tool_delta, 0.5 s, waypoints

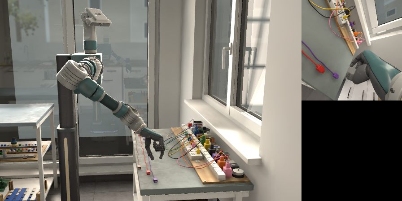R 30 531 1327, 14 88 -45, 97 -3 23, 11, tips 15 28 124, 15 65 125, 6 43 74, -10 40 66, -22 39 59. Base. Camera 1434, 0 20 98, 100 -1 0

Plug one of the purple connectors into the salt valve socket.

R512482559500495500501t500500500i500500500m500500500r500500500l500500500 B500500500
